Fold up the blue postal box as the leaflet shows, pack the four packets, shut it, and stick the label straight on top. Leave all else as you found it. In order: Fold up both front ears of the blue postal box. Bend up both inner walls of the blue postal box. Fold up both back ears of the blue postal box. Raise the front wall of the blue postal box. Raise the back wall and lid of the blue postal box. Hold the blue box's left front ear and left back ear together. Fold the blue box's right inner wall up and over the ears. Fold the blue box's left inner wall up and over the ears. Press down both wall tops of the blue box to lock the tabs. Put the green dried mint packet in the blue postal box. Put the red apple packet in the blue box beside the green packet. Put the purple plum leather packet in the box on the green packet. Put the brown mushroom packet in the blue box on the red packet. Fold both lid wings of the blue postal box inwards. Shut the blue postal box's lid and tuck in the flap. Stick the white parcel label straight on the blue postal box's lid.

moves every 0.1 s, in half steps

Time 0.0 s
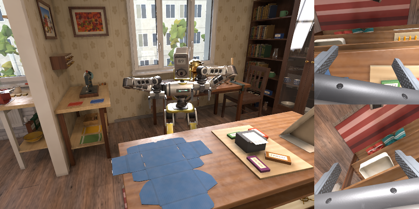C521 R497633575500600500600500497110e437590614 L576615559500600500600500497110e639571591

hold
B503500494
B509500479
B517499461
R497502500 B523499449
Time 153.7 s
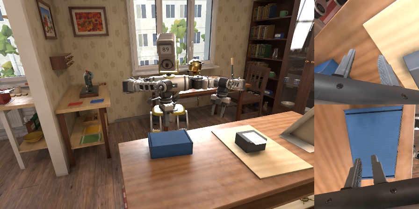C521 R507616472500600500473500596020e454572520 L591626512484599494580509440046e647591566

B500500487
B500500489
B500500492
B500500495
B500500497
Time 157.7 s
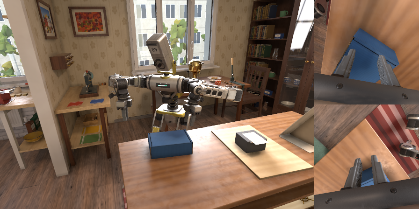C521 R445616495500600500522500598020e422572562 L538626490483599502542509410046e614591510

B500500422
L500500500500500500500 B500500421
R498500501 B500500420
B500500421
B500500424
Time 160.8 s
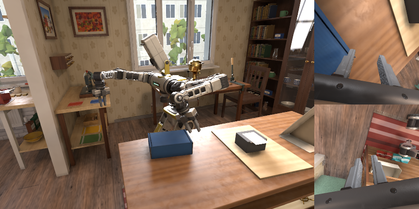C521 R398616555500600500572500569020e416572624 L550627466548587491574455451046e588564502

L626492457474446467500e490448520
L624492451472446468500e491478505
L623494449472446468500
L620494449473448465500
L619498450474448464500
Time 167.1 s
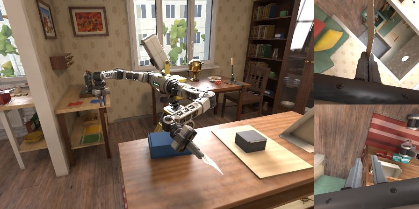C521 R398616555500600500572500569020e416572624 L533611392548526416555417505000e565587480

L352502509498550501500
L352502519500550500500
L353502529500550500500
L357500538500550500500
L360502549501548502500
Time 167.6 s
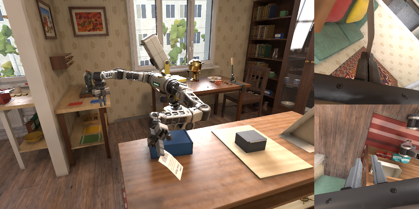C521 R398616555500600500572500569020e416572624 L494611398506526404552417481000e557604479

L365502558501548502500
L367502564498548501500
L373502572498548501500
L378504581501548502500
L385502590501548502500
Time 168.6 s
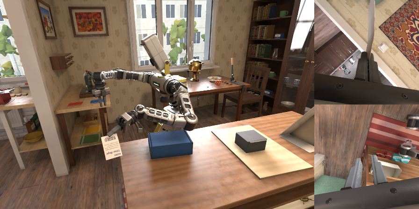C521 R398616555500600500572500569020e416572624 L432612444430526433520418447000e540618480

L428502625502546499500
L434502630501546502500
L443502634501548502500
L452502637500548500500
L463502641500548500500
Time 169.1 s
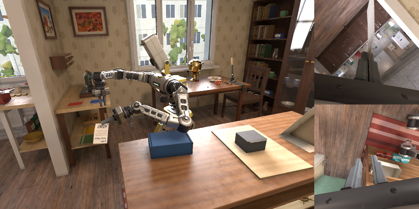C521 R398616555500600500572500569020e416572624 L416613479409527469495418443000e532621481

L473502643502548499500
L482500646502548499500
L492502646502548499500
L502502646503548500500
L512502645503550500500
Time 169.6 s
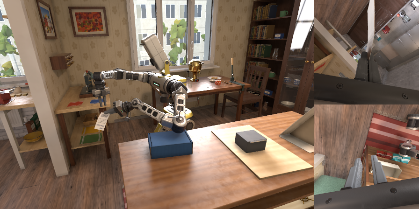C521 R398616555500600500572500569020e416572624 L412613519404528511471419449000e525622482

L524502644500550500500
L530502632500546500500
L521502582500530500500
L508500529
hold
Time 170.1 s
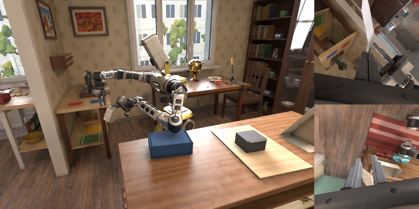C521 R398616555500600500572500569020e416572624 L417614545413527540457419461000e520621483

L499500498502500499500
hold
hold
hold
hold
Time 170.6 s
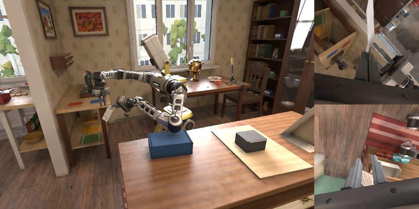C521 R398616555500600500572500569020e416572624 L417614545413527540456419461000e520621483

hold
hold
hold
hold
B500500501
hold
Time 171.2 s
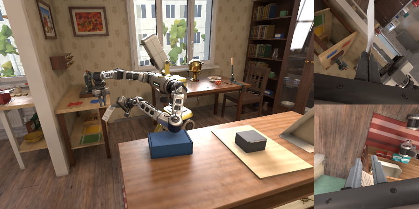C521 R398616554500600500572500569020e416572624 L417614545413527540456419460000e520621483

B500500502
B500500503
B500500503
B500500503
B500500504
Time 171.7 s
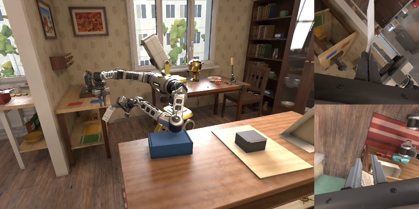C521 R398616553500600500572500570020e416572623 L417614544412527539457419460000e522621483

B500500505
B500500506
B500500506
B500500506
B500500507
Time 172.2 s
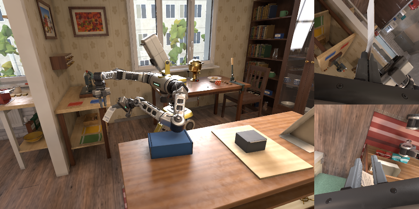C521 R400616550500600500570500571020e415572620 L419614541411527537458419459000e524621483

B500500507
B500500508
B500500508
B500500508
B500500508
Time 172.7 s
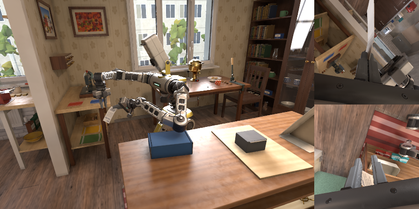C521 R401616547500600500568500574020e415572617 L420614538410527535459419458000e528621483

B500500509
B500500509
B500500509
B500500509
B500500509
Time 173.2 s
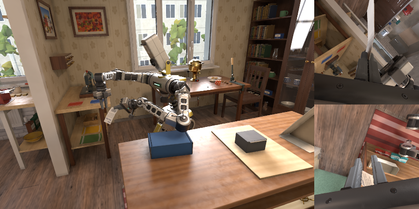C521 R403616543500600500566500576020e415572614 L422614535409527532460419457000e532621483

B500500509
B500500509
B500500509
B500500509
B500500508
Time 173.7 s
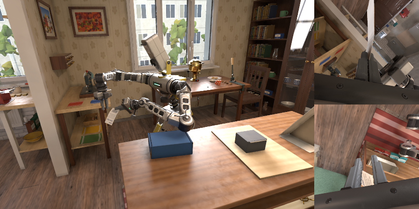C521 R405616539500600500563500578020e414572610 L425614532408527529462419455000e536621484

B500500508
B500500508
B500500508
B500500507
B500500507
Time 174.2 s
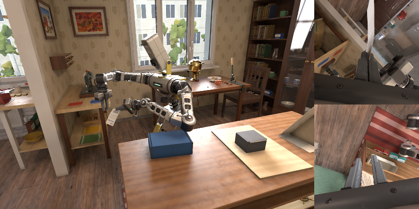C521 R407616536500600500560500580020e414572607 L427614529407527526463419454000e539621484

B500500507
B500500506
B500500505
B500500505
B500500505
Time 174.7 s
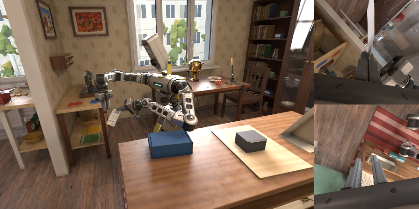C521 R409616533500600500559500581020e414572605 L429614527407527524464419453000e542621485

B500500504
B500500503
B500500503
hold
B500500501
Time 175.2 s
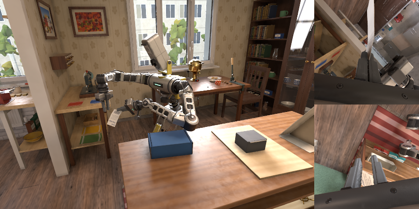C521 R409616532500600500558500582020e414572603 L430614526407527523465419453000e543621485

hold
B500500505
B500500517
R502500499 L502500499 B500500535
B500500551
R503500498 B500500559
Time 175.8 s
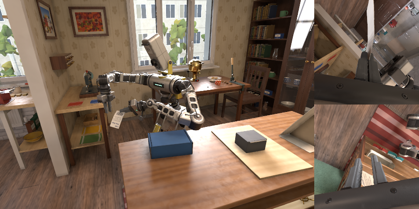C521 R417616522500600500550500587020e415572593 L437614518405528514469419450000e554621487

L502500499 B500500556
B500500545
B500500528
L498500501 B500500511
R497500502 L497500502
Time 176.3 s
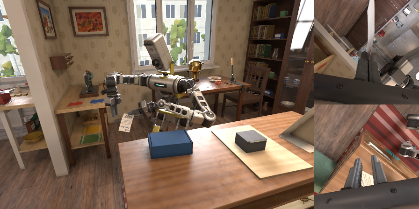C521 R429616508500600500537500593020e417572578 L450614507404527501476419446000e571621493

B500500500
B500500502
B500500504
B500500505
B500500507
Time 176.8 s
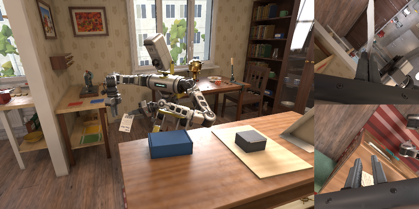C521 R430616508500600500537500593020e417572578 L451614506404527500477419446000e571621494

B500500508
B500500508
B500500508
B500500510
B500500511
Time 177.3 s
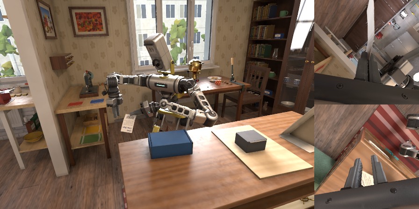C521 R433616505500600500534500594020e418572575 L454614504404527497479419445000e575621495

B500500512
B500500512
B500500513
B500500514
B500500515
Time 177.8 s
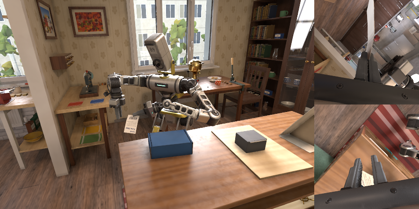C521 R438616501500600500529500596020e420572570 L459614501404527492481419444000e580621498

B500500515
B500500515
B500500516
B500500517
B500500517
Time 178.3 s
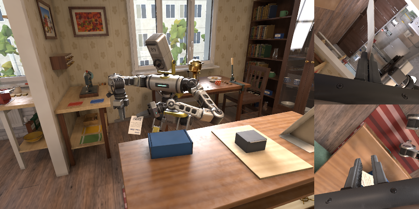C521 R443616496500600500524500597020e422572564 L464614498405527487484419443000e586621502

B500500517
B500500518
B500500518
B500500518
B500500518
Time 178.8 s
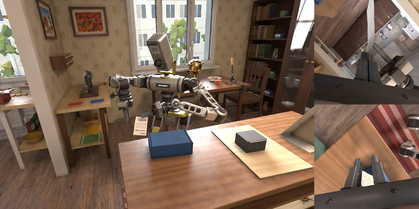C521 R451616491500600500517500599020e425572557 L472614494406527481488419442000e592621506

B500500519
B500500518
B500500518
B500500518
B500500518
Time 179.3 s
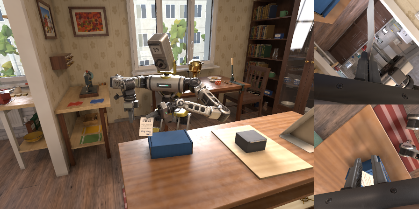C521 R459616487500600500510500599020e428572551 L480614491407527474492419442000e599621511

B500500518
B500500517
B500500517
B500500516
B500500516
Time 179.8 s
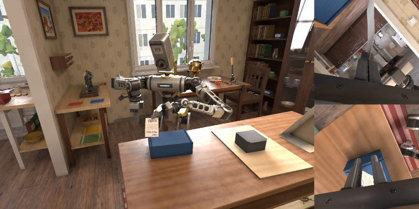C521 R466616483500600500504500600020e432572545 L486614489409527469496419441000e605621516

B500500515
B500500515
B500500514
B500500514
B500500513
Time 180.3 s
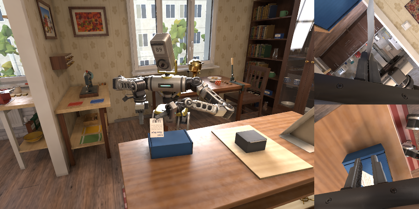C521 R473616480500600500498500600020e435572540 L493614487411527463499419441000e609621521

B500500512
B500500511
B500500510
B500500509
B500500508
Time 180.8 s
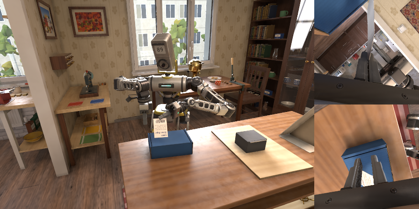C521 R478616478500600500495500600020e438572537 L498614486413527460502419441000e613621525

B500500508
B500500507
B500500505
B500500504
B500500503
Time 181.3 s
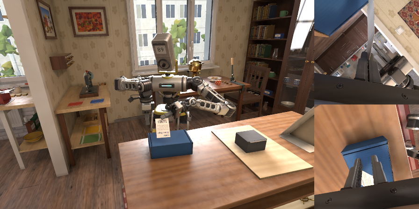C521 R481616477500600500492500600020e439572535 L501614485414527458503419441000e614621527

B500500502
hold
B500500506
B500500519
R502500499 B500500532
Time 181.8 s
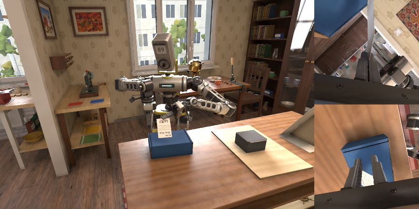C521 R483616477500600500490500600020e441572533 L502614485414528456504419441000e616621529

B500500536
L502500499 B500500526
hold
R497500500 L497500500
hold
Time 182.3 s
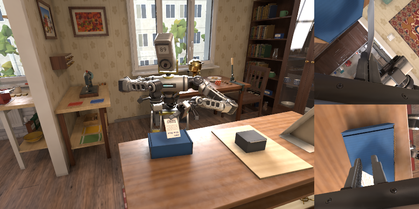C521 R494616474500600500482500598020e447572527 L513614484418527449509419442000e622621537

hold
hold
R501514492500506500500 L488524491503504500500
R502530483500512500500 L478548484503506500500
R511546479 L481558495
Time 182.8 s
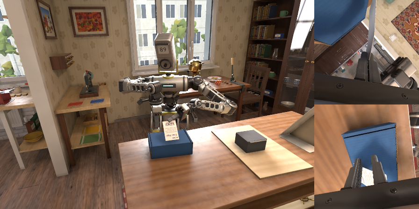C521 R494619472500600500487500599020e448574526 L510618482417528452508420440000e620622536

R524550481 L491554512
R541552491 L497548525
R553550499 L498544530
R558548506 L497540528
R553540506 L497534522
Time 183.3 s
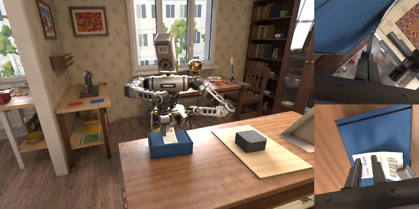C521 R504631470500600500487500599020e457581524 L509630487417528452508420441000e619630542

R534524504 L497520512
hold
hold
L500500500
R500502500
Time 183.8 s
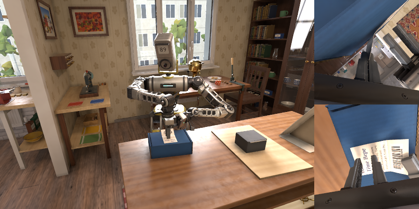C521 R509636471500600500487500599020e460583523 L508634489417528452508420441000e619632543

R503514500
R506528501e503506500
R504532499
R502524499 L500500500500500500514
R500514500
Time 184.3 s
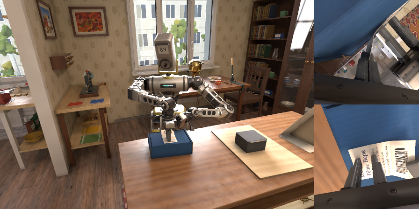C521 R510640471500600500487500599020e461584523 L508634489417528452507420440000e619632543

R500512500
hold
L501500502
L503498510
L504494522
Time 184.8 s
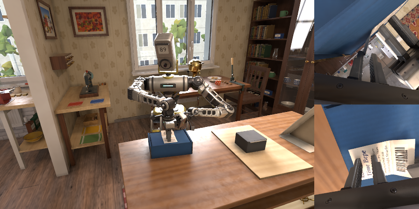C521 R510641471500600500487500599019e460584523 L508633490417528452508420441014e620632544

L510490535
R498508501 L522486541502500499536
R500496503 L547476534
R499480511 L574466520
R500470536 L586460509506496498500
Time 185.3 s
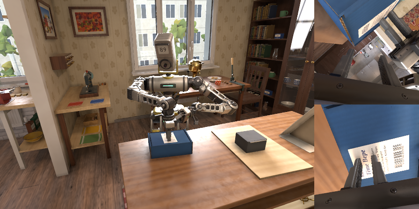C521 R510639472500600500487500599020e459583523 L519628499417529452507420440050e631625551

R497476561 L588456499512492496500
R497496568 L587456490515490493500
R501514560 L589458486517488492500
R503528536 L590458485518488491500
R500532513e491510502 L583460486518490491500
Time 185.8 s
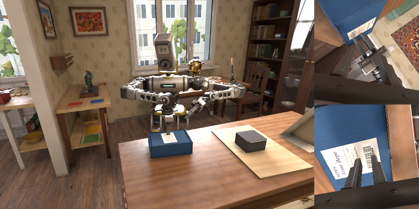C521 R510638485500600500487500599020e449583525 L540618498423539449509428432050e645598563

R498522501e502502499 L551474490511494494500
R500504500 L518490496
R500484500
R494460499500500500530
R469444496
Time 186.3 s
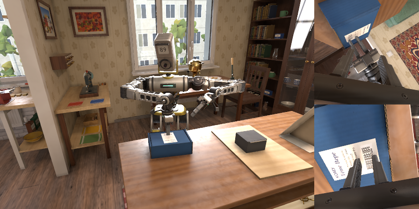C521 R510637486500600500487500599037e449581525 L549613496427545449509432427050e647593567

R441446493
R424448491
R424448491
R426446490
R424448491e457474523
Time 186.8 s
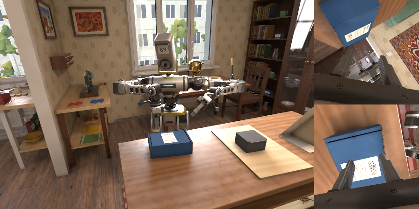C521 R492623484500600499487501599050e436576530 L549613496427545449509432427050e647593567

R424448491e462476522
R430452492e469480519
R456470496e481488512
Re494494505
hold
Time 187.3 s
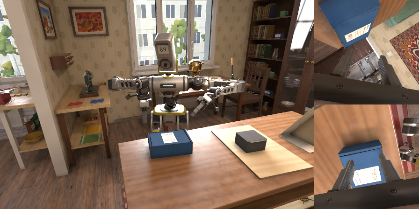C521 R478613482500600500487500599050e429571534 L549613496427545449509432427050e647593567

hold
hold
hold
hold
hold
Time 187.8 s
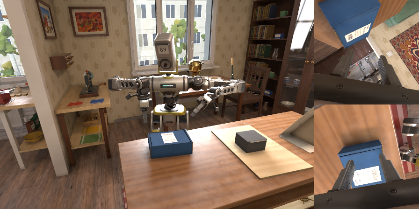C521 R478614482500600500487500599050e429571534 L549613496427545449509432427050e647593567

hold
hold
hold
hold
hold
